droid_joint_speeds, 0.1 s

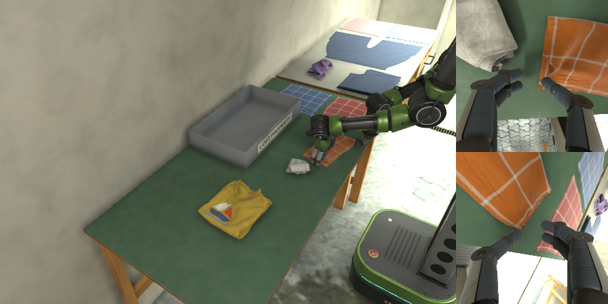R joints -53 5 71 -2 -76 98, 385 29 46, 48 -47 -74, 53 -52 67, 30, tips 0 -24 146, 12 23 146, -12 23 146. L joints 20 4 72 38 -93 58, 450 277 35, 7 -4 -100, -11 -99 3, 30, tips 0 24 145, 12 -23 146, -12 -23 146. Torso joints 807. Base. Camera 50 1399 1004, 49 -61 -62, -80 -60 -4

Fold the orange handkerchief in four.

[-0.04, -0.12, 0.50, 0.00, -0.38, 0.02, 0.76, 0.000, 0.000, 0.000, 0.000, 0.000, 0.000, 0.000, 0.000, 0.000, 0.00, -0.09, 0.43, 0.02, -0.27, 0.22, 0.76, 0.000, 0.000, 0.000, 0.000, 0.000, 0.000, 0.000, 0.000, 0.000, 0.000, 0.000, 0.000, 0.00]
